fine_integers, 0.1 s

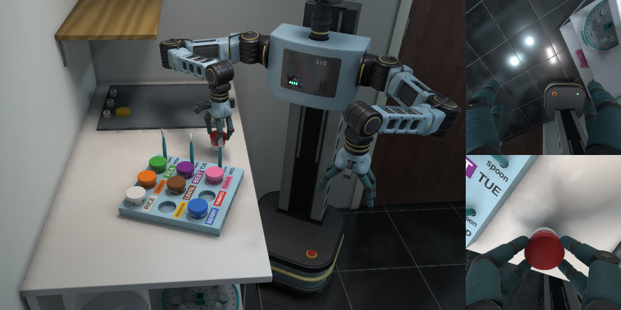R 368 -217 900, -1 -1 -100, -61 -79 1, 40, tips 19 -26 131, 19 30 131, -19 28 130, -19 -25 131. L 532 237 949, 0 0 -100, 0 -100 0, 112, tips 19 66 131, 19 -66 131, -19 -66 131, -19 66 131. Base. Camera 1452 313 1676, -75 -33 -58, -42 91 2
36774,-21679,90022,29655,-10051,-37,3953,1906,-2619,13051,1857,2954,13078,-1857,2768,13037,-1857,-2483,13071,53225,23712,94864,-31395,0,19,11170,1857,6612,13103,1857,-6615,13101,-1857,-6614,13101,-1857,6615,13100,0,0,0

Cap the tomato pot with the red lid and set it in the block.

39953,-15267,90366,29905,-9557,-31,2474,1839,-1228,12659,1857,850,12479,-1857,644,12388,-1857,-476,12458,53213,23737,94851,-31405,-1,24,11170,1857,6612,13103,1857,-6615,13100,-1857,-6614,13101,-1857,6616,13100,6,7,0
